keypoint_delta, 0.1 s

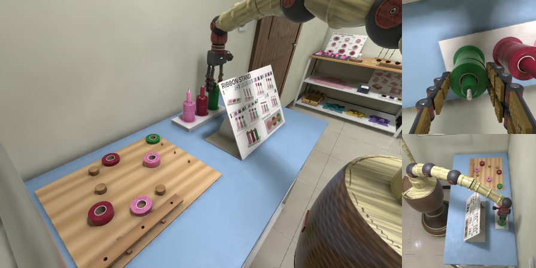R 87 344 954, 0 100 0, -76 0 -65, 55. Base. Camera 1262, 3 55 83, 100 -5 0

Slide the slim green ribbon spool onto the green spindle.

R500500499492501494507501506 B500500500
